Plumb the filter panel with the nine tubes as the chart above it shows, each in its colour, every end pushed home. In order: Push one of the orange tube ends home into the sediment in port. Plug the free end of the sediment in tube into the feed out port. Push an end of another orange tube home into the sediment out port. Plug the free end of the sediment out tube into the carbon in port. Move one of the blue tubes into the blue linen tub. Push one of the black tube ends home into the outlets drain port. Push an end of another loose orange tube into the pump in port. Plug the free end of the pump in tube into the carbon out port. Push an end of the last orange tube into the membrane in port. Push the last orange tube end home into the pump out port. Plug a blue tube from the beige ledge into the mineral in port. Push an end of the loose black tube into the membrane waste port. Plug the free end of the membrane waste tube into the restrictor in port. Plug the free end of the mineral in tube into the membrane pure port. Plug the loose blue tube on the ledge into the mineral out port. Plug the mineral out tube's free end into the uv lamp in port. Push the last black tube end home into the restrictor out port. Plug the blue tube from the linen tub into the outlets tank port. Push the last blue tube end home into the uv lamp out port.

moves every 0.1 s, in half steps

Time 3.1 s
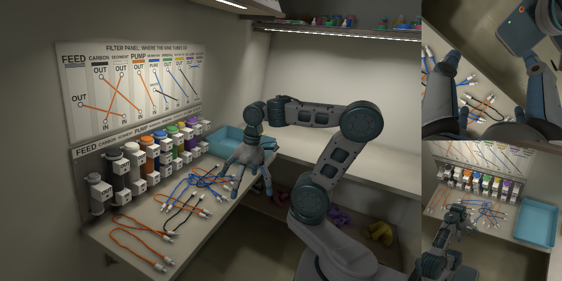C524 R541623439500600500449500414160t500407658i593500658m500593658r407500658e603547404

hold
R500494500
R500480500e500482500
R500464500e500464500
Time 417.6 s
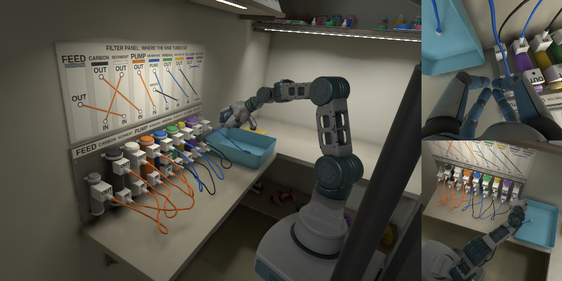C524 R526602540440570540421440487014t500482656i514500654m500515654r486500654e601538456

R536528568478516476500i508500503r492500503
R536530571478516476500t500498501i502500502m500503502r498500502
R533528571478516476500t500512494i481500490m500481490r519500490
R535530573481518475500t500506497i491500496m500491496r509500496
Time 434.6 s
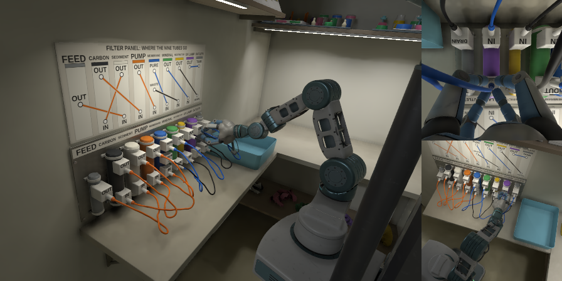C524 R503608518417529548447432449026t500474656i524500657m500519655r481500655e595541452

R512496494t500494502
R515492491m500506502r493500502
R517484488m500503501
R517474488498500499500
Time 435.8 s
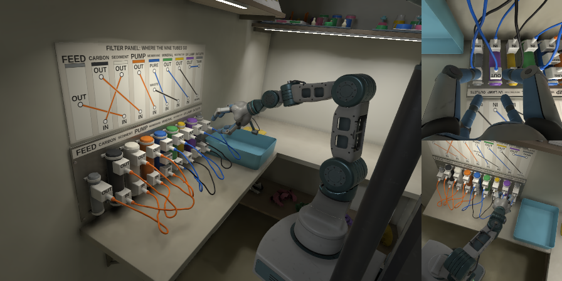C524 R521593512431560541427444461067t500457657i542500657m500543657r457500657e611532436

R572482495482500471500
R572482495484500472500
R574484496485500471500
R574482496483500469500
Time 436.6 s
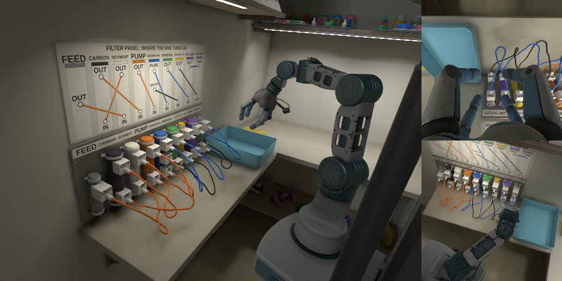C524 R553586510463590523409470471068t500457657i543500657m500543657r457500657e614532435

R547490498488500480500
R531494499491500485500
R516498499
hold
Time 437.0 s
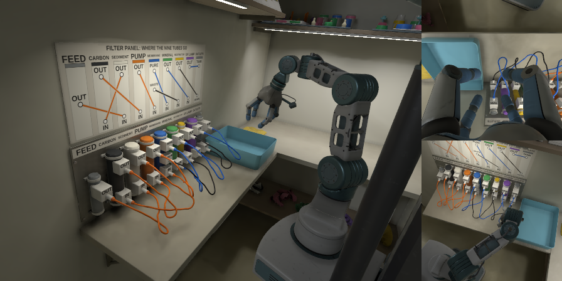C524 R559585509470594518407476473068t500457657i543500657m500543657r457500657e613532438

hold
hold
hold
hold
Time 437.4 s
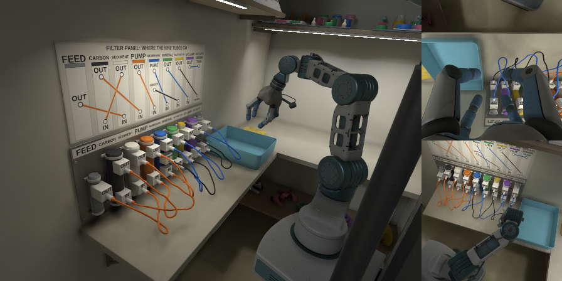C524 R559585509470594518407476473068t500457657i543500657m500543657r457500657e613532439

hold
hold
hold
hold
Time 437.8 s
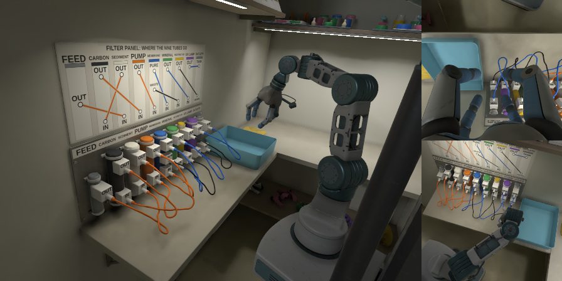C524 R559585509470594518407476473068t500457657i543500657m500543657r457500657e613532439

done
